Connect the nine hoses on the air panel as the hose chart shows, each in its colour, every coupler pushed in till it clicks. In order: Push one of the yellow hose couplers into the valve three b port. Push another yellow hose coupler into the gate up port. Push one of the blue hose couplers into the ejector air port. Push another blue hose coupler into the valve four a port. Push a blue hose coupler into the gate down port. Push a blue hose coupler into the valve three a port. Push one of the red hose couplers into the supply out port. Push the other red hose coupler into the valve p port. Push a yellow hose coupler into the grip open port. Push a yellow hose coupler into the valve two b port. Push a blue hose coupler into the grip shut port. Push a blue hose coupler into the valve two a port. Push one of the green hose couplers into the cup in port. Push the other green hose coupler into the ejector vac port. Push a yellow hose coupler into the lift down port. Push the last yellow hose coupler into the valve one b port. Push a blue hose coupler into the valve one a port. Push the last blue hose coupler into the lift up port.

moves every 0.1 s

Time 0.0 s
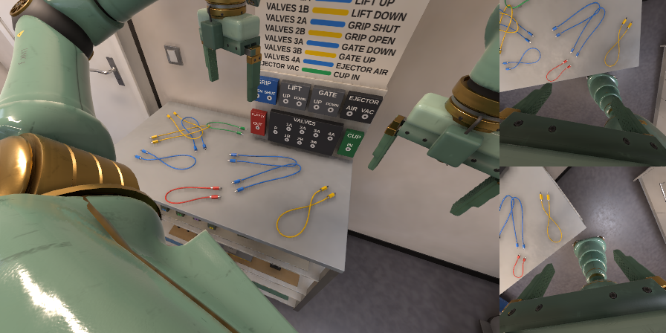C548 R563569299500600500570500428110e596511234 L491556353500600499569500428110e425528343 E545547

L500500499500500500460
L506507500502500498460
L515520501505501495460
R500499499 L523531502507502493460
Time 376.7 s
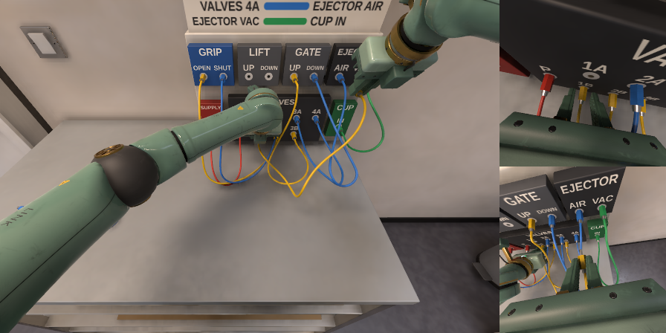C546 R558556357495582557600500508013e615526279 L508606382501579561600500498028e452562302 E500546

L500461476
R499499499 L500455472
R492499501500501500500 L500453470e486483505
R483498503 L500453470e490479505
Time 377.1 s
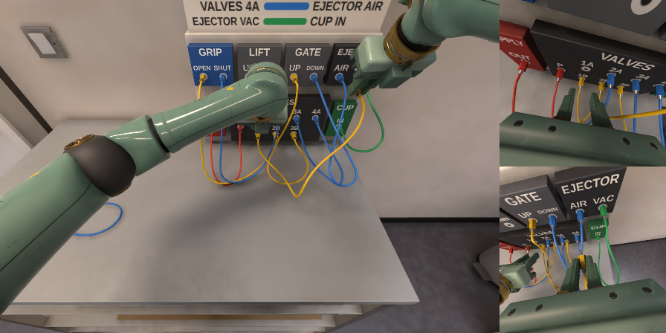C546 R557555358496582557600500507013e613526280 L508587370502578562600499498028e444557304 E500546

R476498504500501500500 L499452471
R472498505 L498451471
R471498506501502500500 L491455473
R468499506 L482459475
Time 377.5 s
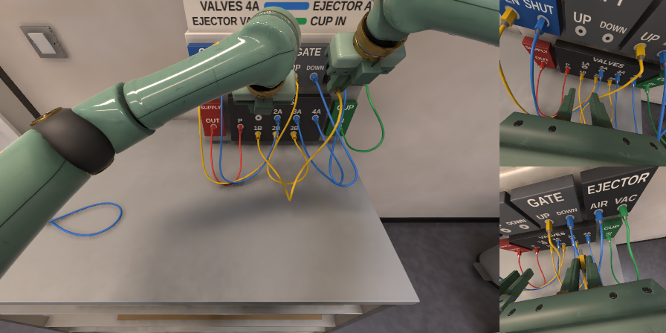C546 R545555360497582557600500505013e605523287 L507566358502578562600500498028e440547305 E500546

R467499506500502500500 L467474478499501500500
R467499505500502500500 L454491481498502500500
R466498506500502500500 L447500482498502501500
R467498506 L446503481498502501500
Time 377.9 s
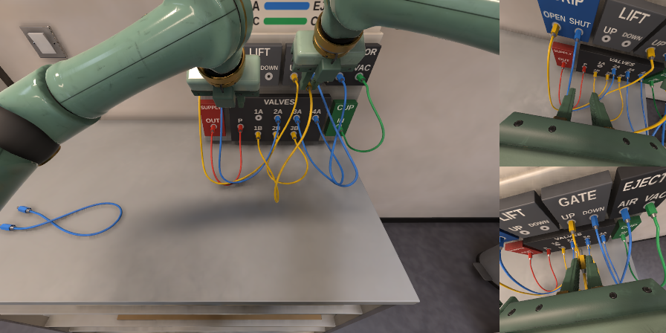C546 R531555363499582557600500502013e593520293 L489560349503579561600500495028e421543303 E500546

R468499506501501500500 L446503481
R469499505501502500500 L447504481498501500500e451508478
R471501505 L447504481497502500500e452511474
R475504506500501500500 L446504482498502501500e453510469
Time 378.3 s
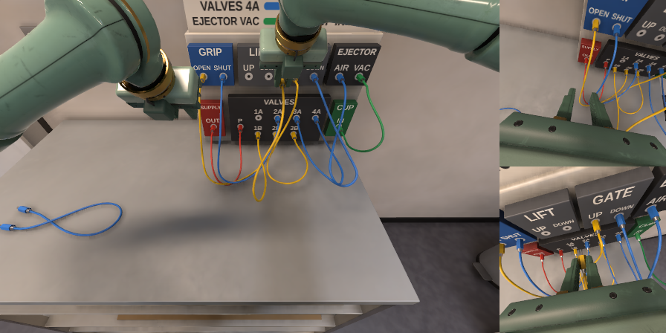C546 R518555366500582557600500500013e579519298 L468561343505580560600499493028e398547294 E500546

R485507511 L448504482498502501500e456508466
R494507517 L452504482e460507464
R498507519 L457503485498501501500e466505465
R500505517 L462502487e472503467
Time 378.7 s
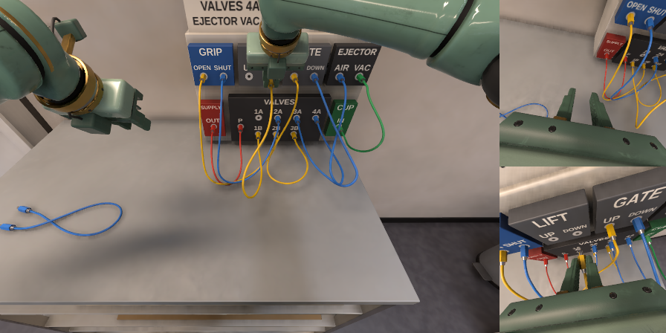C546 R513558373501582557600500499013e572522301 L444563335506581558599500490028e380550279 E500546

R500504514 L469502489499501500500
R500502512 L476502491499501500500
R501501507 L486501495
L495500498
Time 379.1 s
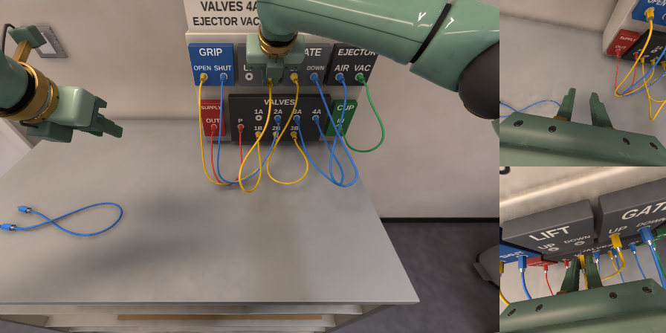C546 R513560378501582557600500499013e569524302 L434564331507582557599500488028e373551269 E500546

hold
hold
hold
hold
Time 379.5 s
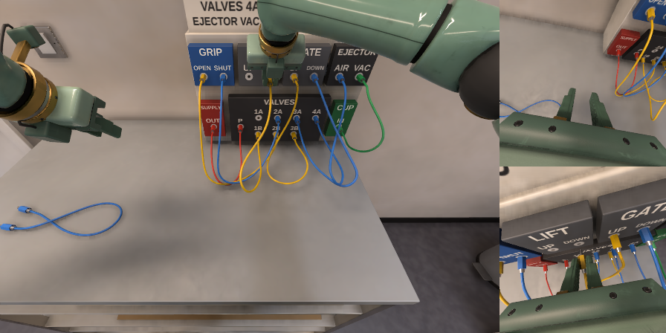C546 R513560378501582557600500499013e569524302 L433564331507582557599500488028e373551269 E500546

hold
R500499500
R499499503
R499499505501500500500
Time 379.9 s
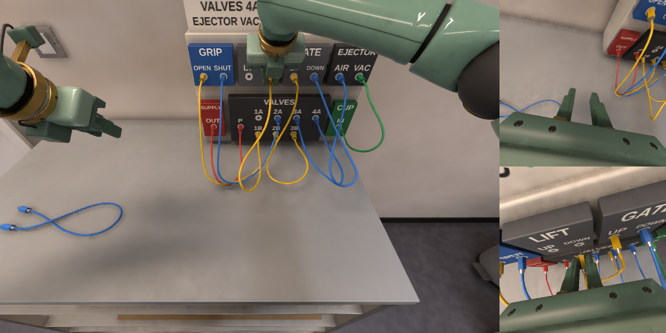C546 R513560379501582557600500499013e568524302 L433564331507582557599500488028e373551269 E500546

R499499505
R500499505
R500499505
R500499505
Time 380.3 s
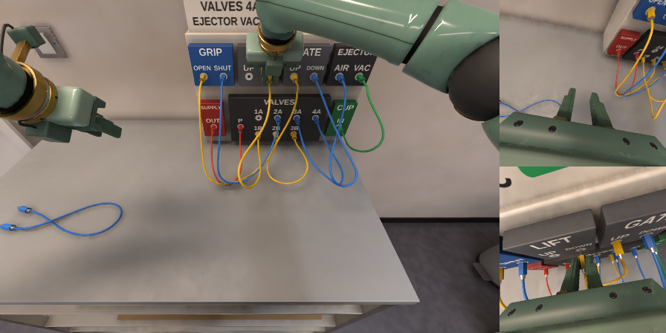C546 R513560382501582558600500499013e566525302 L433564331507582557599500488028e373551269 E500546

R499499505
R500499506
R500499506
R500499507
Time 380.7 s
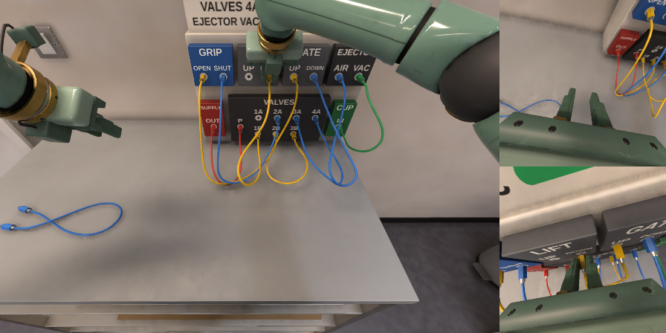C546 R512560384501582557600500499013e564526303 L433564331507582557599500488028e373551269 E500546

R500499508
R500499507
hold
R500499502
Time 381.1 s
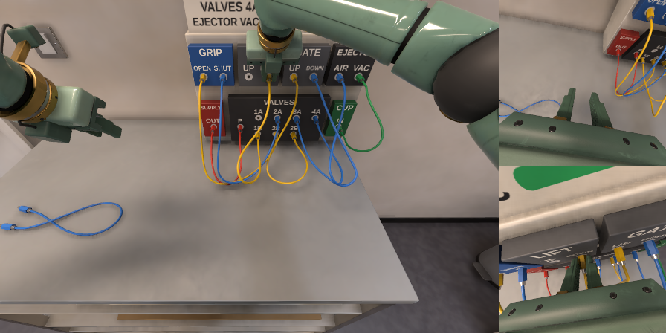C546 R513560385501582557600500499013e563526303 L433564331507582557599500488028e373551269 E500546

R500499501
R499499500
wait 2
R500499500500500500500
hold
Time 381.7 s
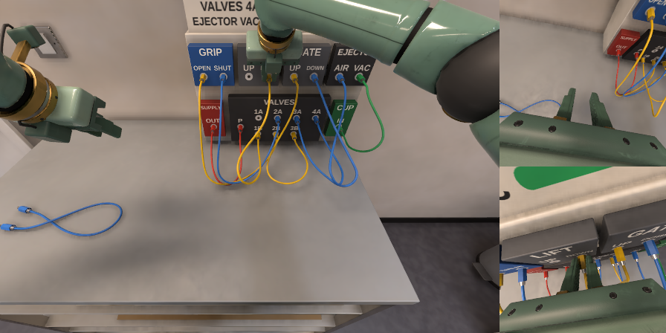C546 R513560384501582557600500499013e564526302 L433564331507582557599500488028e373551269 E500546

hold
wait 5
R500499499500500500515
hold
hold
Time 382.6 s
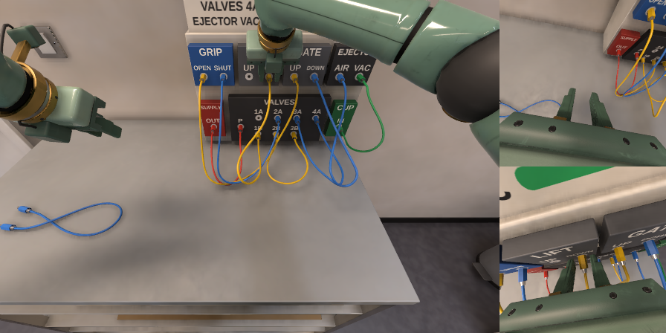C546 R513560384501582557600500499028e564526302 L433564331507582557599500488028e373551269 E500546

hold
R501497497
R503485488501500501500
R507474476
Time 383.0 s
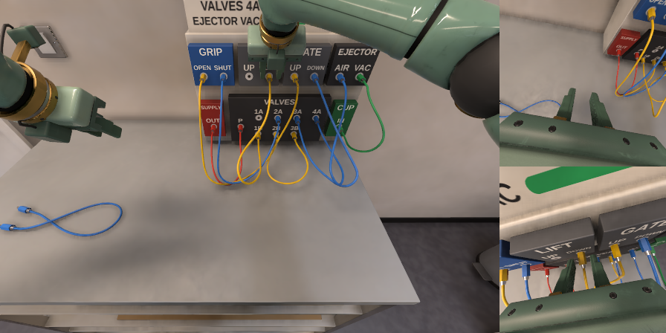C546 R514556380500582558600500499028e566524302 L433564331507582557599500488028e373551268 E500546

R518475464500499500500
R528485458500498500500
R535498457499498500500
R539509459499498500500
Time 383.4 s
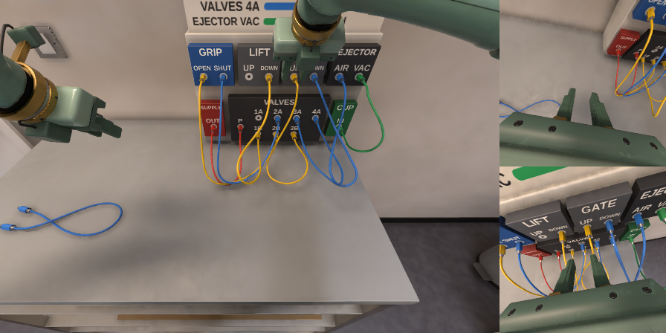C546 R524551365499581558600501501028e586519296 L433564331507582557599500488028e373551269 E500546

R541514459499497499500
R541516459498497499500
R541516460498498500500
R540516461499498500500
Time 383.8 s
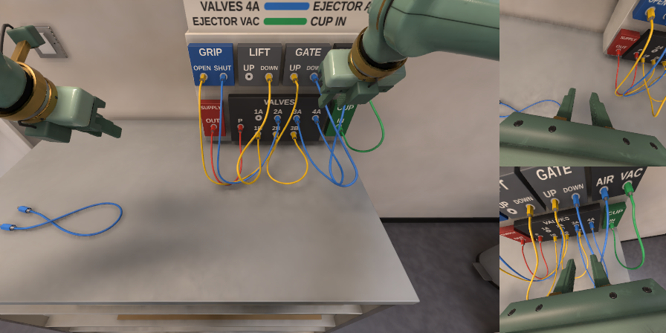C546 R544558346496581558600500506028e608523284 L433564331507582557599500488028e373551268 E500546

R538514463499498500500
R534513467499498500500
R528511472499498499500
R522509477
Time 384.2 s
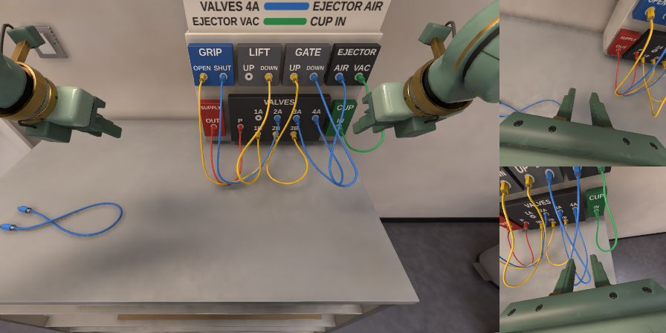C546 R557563332495581558600500509028e624529269 L433564331507582557599500488028e373551269 E500546

R513505487499499500500
hold
hold
hold
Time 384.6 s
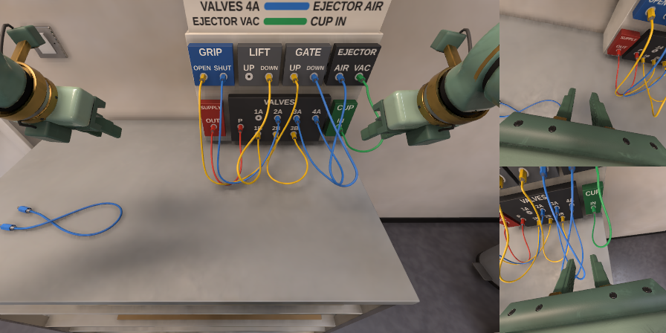C546 R560564330494582558600500510028e627530265 L433564331507582557599500488028e373551269 E500546

B500501501
B499508507
B496519516
B494531525
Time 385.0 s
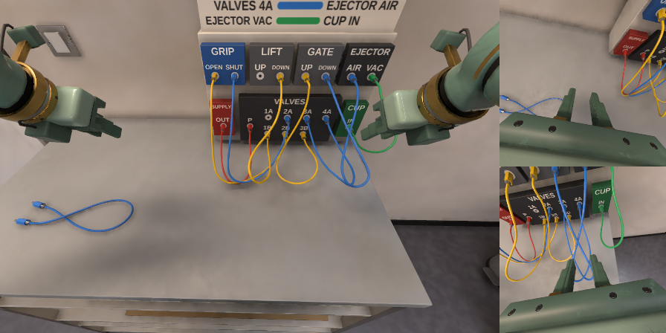C546 R559564330494582557600501510028e628530264 L433564331506582557599500489028e374551270 E500546

L496500498 B493539532
B492543535
B491542534
B492537530
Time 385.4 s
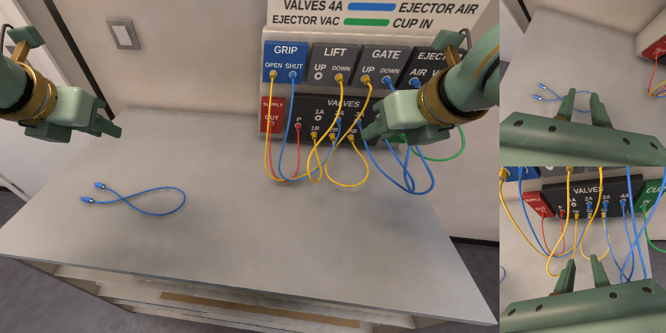C546 R560564330494582557600500510028e627530265 L433564331507582557599500488028e373551268 E500546

B495529523
B497517514
B499509508
B500513511
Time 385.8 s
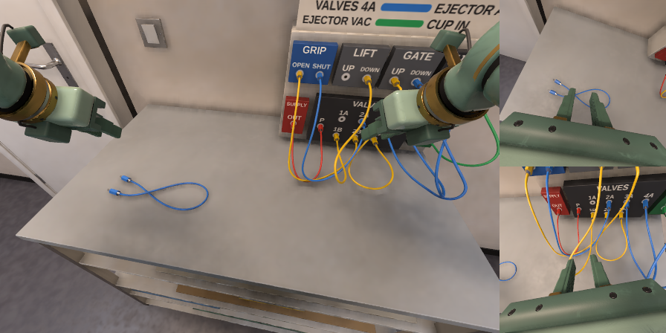C546 R559564330494582557600500510028e626530265 L433564331507582557599500488028e373551269 E500546

B500525520
B499537530
B499544536
B499545537
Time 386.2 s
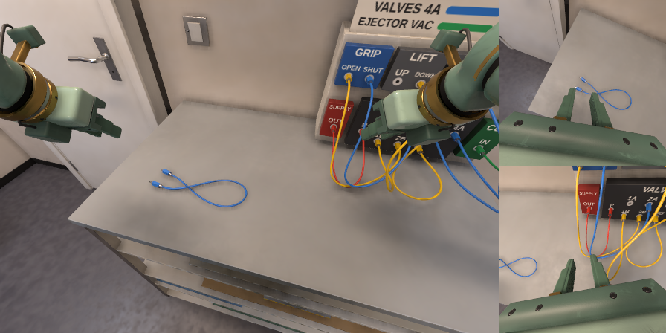C546 R560564330494582557600500510028e630530263 L433564331507582557599500489028e377551270 E500546

B499542534
B499534527
B500521518
hold
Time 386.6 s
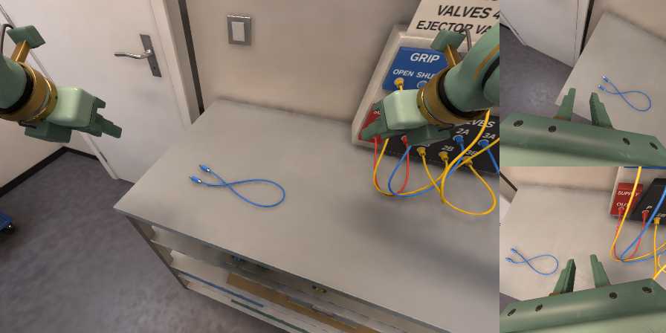C546 R560564330495582557600500509028e628530265 L434564331507582557599499488028e374551269 E500546

hold
hold
hold
R480504503500495500500
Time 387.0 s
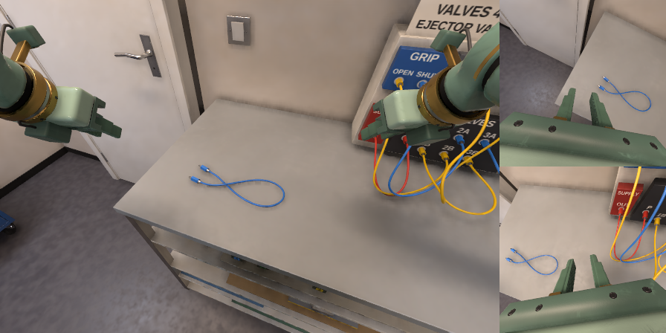C546 R559564330494582557599500510028e627530265 L433564331507582557599500488028e373551269 E500546

R464510507500490500500
R453513509500487500500
R446514509500484500500
R443514509500484500500
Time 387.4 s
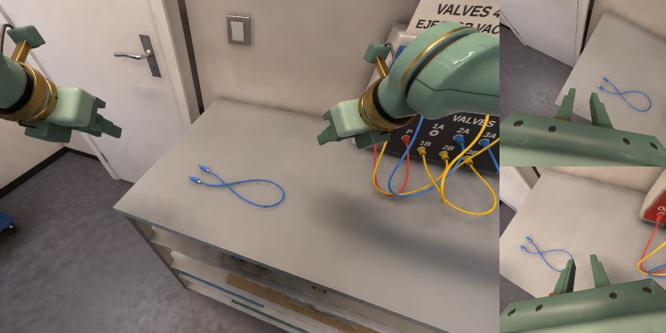C546 R537570335482582554595500531028e617531278 L433564331507582557599500489028e373551269 E500546

R442515509500484500500
R441515510501483501500
R441514510501483501500
R443514509500483500500
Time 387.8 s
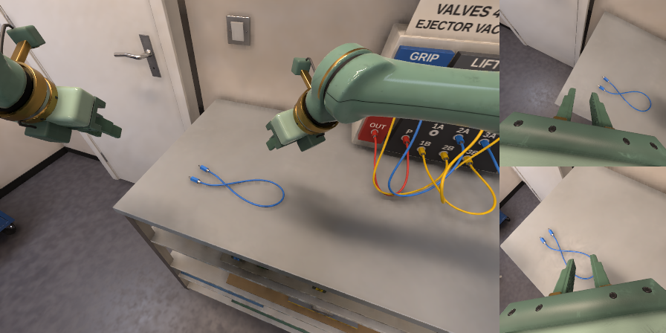C546 R511577339470582548585500553028e601536292 L433564331507582557599500489028e373551269 E500546

R443515509500483500500
R443515509501484501500
R443514509501484501500
R442515509501483501500
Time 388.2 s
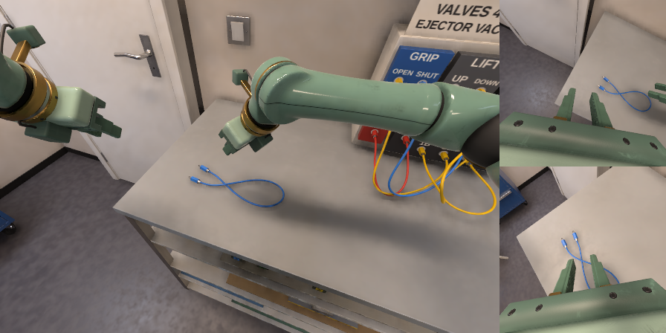C546 R486584344459583539569500573028e581543301 L433564331507582557599500489028e373551269 E500546

R444516509501484501500
R449521508501485501500
R456527506501487501500
R469533504501491501500
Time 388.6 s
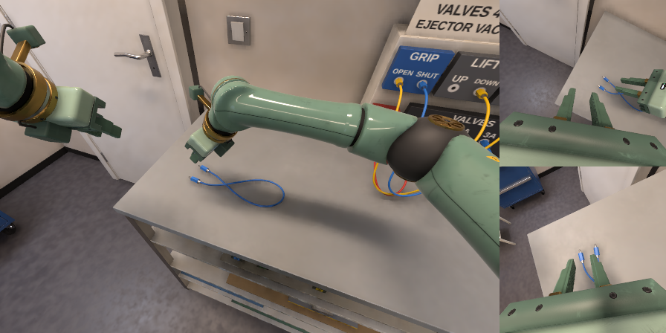C546 R466595347451582529552500585028e562551304 L433564331507582557599500489028e373551269 E500546

R481535503501495500500
R491531501501497500500
R496524500e496512497
R499514500e498505499
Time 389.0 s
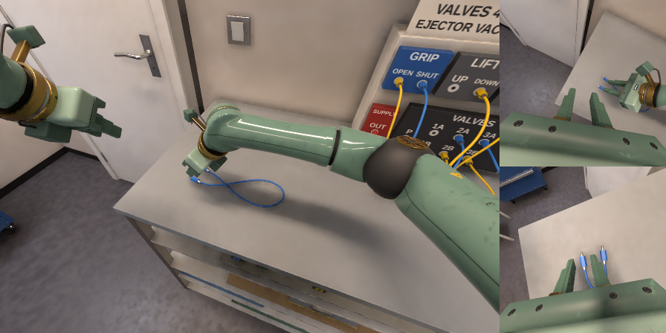C546 R462607348451582528549500587028e555559302 L433564331507582557599500489028e373551269 E500546

hold
hold
hold
hold
R498508499
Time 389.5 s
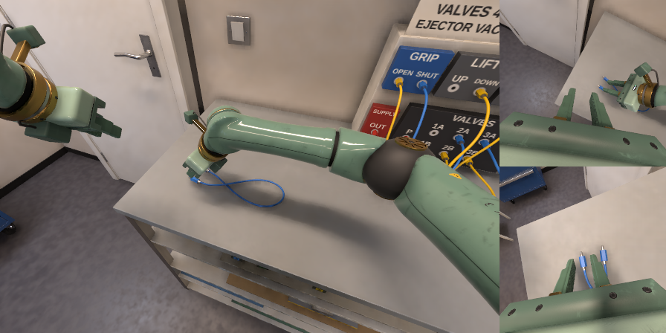C546 R462608348450582528549499587028e555559302 L433564331507582557599500488028e373551269 E500546

R497516499
R497517499500499500500
R498515499
R499513499
